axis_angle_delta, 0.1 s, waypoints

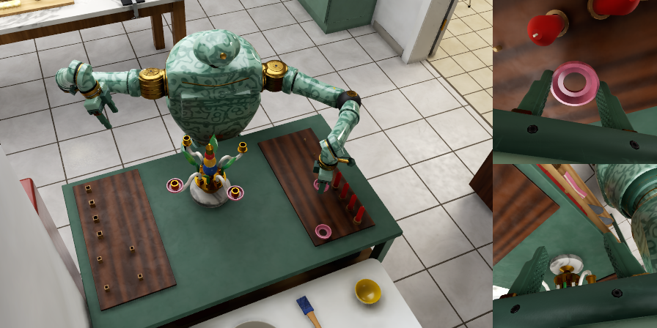R 299 -391 241, 8 33 -94, -97 25 0, 70. L 551 359 63, 0 0 -100, 94 -33 0, 54. Base. Camera 1566 -136 1509, -61 12 -78, 14 99 4

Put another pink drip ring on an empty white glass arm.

right position: 0.0 0.0 0.0; rotation: -0.08 0.31 0.95 0.3
left position: -0.6 -1.6 3.9; rotation: 0.06 -0.14 0.99 0.6; gripper: 4.4
base: 0.0 0.0 0.0
